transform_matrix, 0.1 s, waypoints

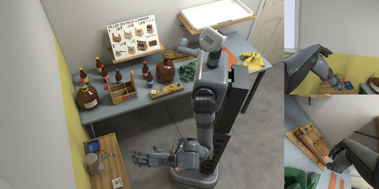R 248 -722 162, -35 -19 -92, 45 -89 1, 18, tips 17 29 123, 25 65 125, 6 64 125, -13 40 66. L 312 513 554, 70 -46 -55, -69 -64 -34, 96, tips 17 13 122, 29 -106 123, 6 -107 125, -18 -107 121. Base. Camera 153 973 1565, 19 -61 -77, -97 -24 -6
right matrix: 0.820 0.452 -0.350 0.248 0.410 -0.892 -0.190 -0.722 -0.398 0.012 -0.917 0.162; gripper: 0.018; thumb: 0.017 0.029 0.123; index: 0.025 0.065 0.125; middle: 0.006 0.064 0.125; ring: -0.013 0.040 0.066
left matrix: 0.195 -0.691 0.696 0.312 -0.620 -0.637 -0.458 0.513 0.760 -0.342 -0.553 0.554; gripper: 0.096; thumb: 0.017 0.013 0.122; index: 0.029 -0.106 0.123; middle: 0.006 -0.107 0.125; ring: -0.018 -0.107 0.121
base: 0.000 0.000 0.000

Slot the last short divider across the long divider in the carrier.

right matrix: 0.821 0.454 -0.347 0.291 0.410 -0.891 -0.196 -0.785 -0.398 0.019 -0.917 0.160; gripper: 0.019
left matrix: 0.196 -0.691 0.696 0.312 -0.620 -0.637 -0.458 0.513 0.760 -0.342 -0.553 0.554
